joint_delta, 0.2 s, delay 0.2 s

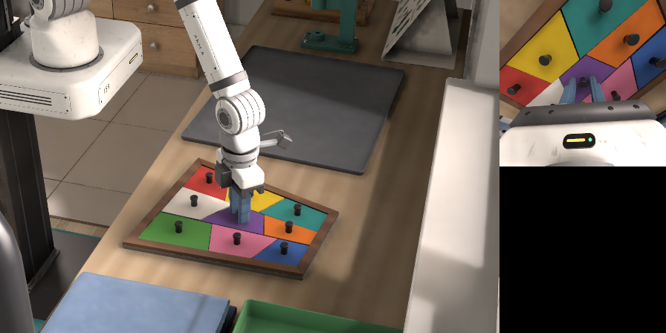R joints 31 50 95 0 34 -73, 551 -293 30, 0 0 -100, 67 -74 0, 26. Torso joints 542. Base. Camera 895 -1499 984, -22 80 -56, 96 27 1

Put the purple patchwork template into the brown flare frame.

R500475510500515500508 B500500500
